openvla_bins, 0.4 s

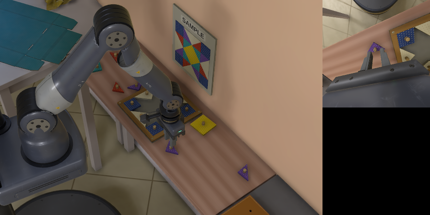R 30 109 1816, 1 65 76, -51 -65 57, 24. Base. Camera 1496, -1 -65 -76

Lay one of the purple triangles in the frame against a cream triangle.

129 130 127 128 130 127 56 128 128 128
